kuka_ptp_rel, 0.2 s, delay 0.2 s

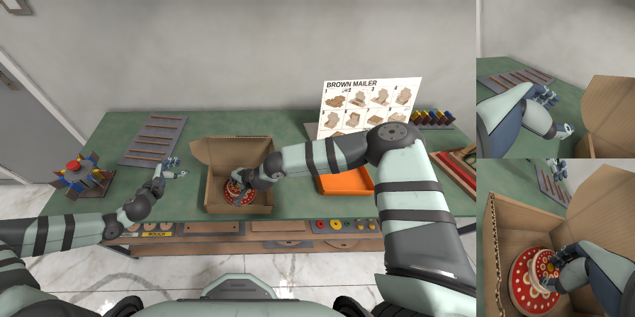R joints 100 19 58 109 35 28 -42, 469 0 853, -1 0 -100, 83 56 -1, 30, tips 13 18 104, 18 60 105, 3 61 105, -10 61 102. L joints 80 67 49 123 -42 36 -35, 511 203 929, 57 -74 -35, -79 -61 1, 49, tips 12 -9 104, 17 -69 105, 3 -70 105, -11 -70 102. Torso joints 740. Base. Head 0 52. Camera 129 2 1466, 61 0 -79, 0 -100 0

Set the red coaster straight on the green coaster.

R: PTP_REL {A1 0.02, A2 -0.03, A3 0.02, A4 0.06, A5 0.06, A6 0.06, A7 0.08}
R: GRIP(30.5)
L: PTP_REL {A1 0.23, A2 0.02, A3 0.07, A4 -0.23, A5 0.51, A6 -0.37, A7 0.62}
L: GRIP(48.3)
